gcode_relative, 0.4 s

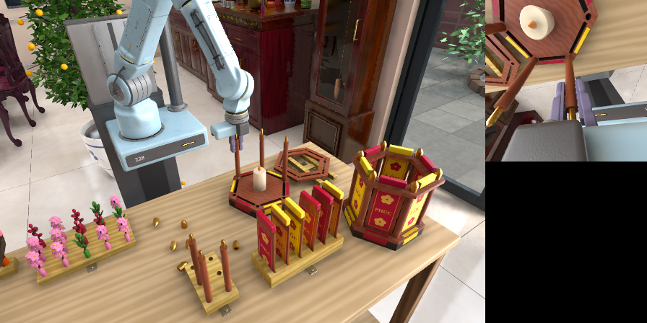R 432 210 151, 0 0 -100, 0 -100 0, 13. Camera 1103 -141 615, -72 39 -57, 50 87 -4

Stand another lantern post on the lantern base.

G91 G1 X-0.7 Y-0.6 Z-21.2 A0.0 B0.0 C0.0 S0.0
